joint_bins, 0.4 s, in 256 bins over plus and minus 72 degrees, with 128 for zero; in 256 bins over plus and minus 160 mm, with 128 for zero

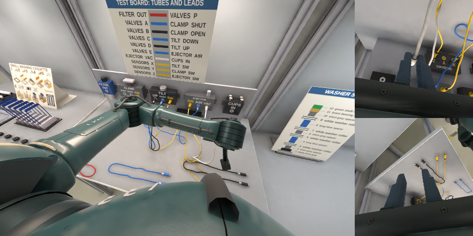R joints 120 118 -101 122 106 -97 -52, 261 -437 281, 19 34 -92, -88 47 -1, 28. L joints 71 6 -88 107 37 -100 95, 430 -58 186, 58 0 -82, 0 100 0, 11. Torso joints 499. Base. Head 15 45. Camera 108 21 590, 68 18 -71, 26 -97 0

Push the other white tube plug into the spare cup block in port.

128 128 128 128 128 128 128 66 134 105 133 77 132 147 108 1 128 128 128 128 128 128
